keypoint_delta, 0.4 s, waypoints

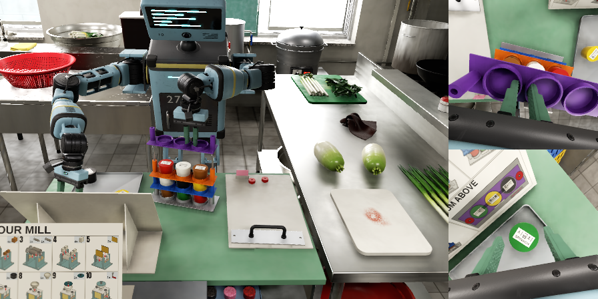R -519 807 1090, -14 96 -26, -90 -1 44, 69. L -99 623 1203, -1 100 -1, -97 0 23, 18. Base. Camera 1733, 1 47 88, 100 -3 0

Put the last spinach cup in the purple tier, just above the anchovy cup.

R500500500 L501507503516500498482500506 B500500500
